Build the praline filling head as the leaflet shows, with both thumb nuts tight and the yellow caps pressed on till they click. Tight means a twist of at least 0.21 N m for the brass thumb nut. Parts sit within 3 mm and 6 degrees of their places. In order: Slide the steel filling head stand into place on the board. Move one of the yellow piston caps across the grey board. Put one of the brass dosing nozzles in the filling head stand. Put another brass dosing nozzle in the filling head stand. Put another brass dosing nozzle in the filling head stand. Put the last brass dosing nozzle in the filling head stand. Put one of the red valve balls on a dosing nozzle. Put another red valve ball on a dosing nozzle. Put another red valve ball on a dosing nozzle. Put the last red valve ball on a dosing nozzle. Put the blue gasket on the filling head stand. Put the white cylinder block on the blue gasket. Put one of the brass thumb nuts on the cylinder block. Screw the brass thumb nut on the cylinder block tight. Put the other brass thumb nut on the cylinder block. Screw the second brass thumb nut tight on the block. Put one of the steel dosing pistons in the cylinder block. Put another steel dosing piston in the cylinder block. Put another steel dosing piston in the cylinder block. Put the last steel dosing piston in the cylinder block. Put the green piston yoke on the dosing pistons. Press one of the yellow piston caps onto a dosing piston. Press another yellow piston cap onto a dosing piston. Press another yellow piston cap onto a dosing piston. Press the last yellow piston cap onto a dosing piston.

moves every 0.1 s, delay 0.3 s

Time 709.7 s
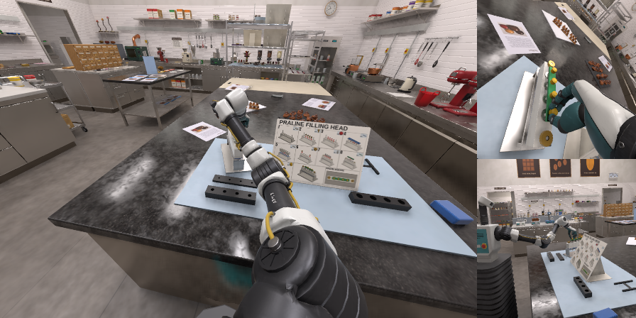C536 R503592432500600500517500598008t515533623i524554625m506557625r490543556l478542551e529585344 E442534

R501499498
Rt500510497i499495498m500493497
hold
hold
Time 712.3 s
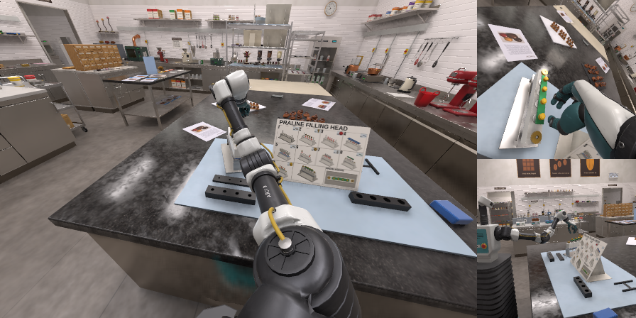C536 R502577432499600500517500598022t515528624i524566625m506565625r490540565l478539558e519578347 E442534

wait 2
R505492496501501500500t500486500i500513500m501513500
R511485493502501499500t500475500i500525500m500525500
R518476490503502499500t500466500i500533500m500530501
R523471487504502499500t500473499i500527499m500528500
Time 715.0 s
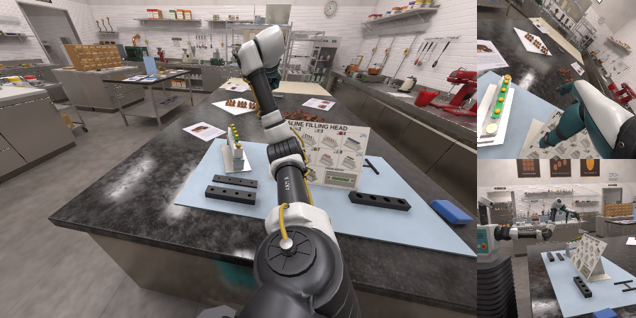C536 R529544419504598517526483595096t515488623i524606624m506606625r490540566l479539560e538566347 E442534

hold
hold
hold
hold
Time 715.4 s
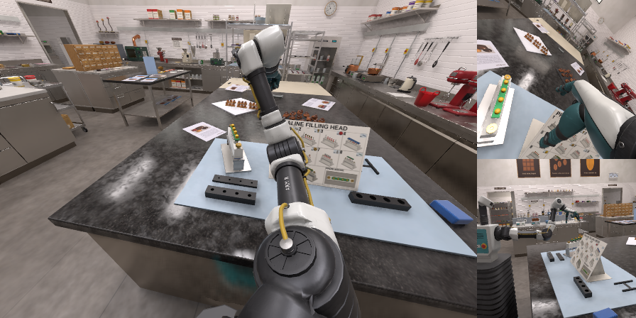C536 R528544419504598517526483595096t515488623i524606624m506606625r490540566l479539560e538566347 E442534

hold
hold
hold
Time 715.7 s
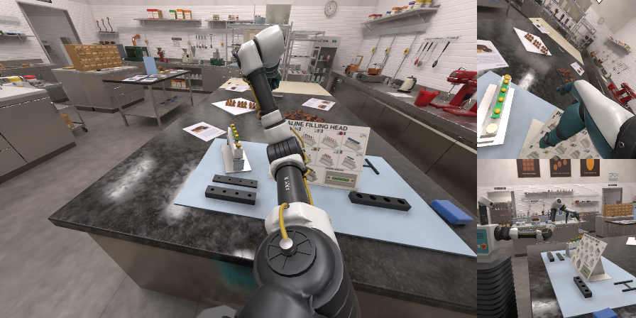C536 R528544419504598517526483595096t515488623i524606624m506606625r490540566l479539560e538566347 E442534

hold
hold
hold
hold
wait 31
done
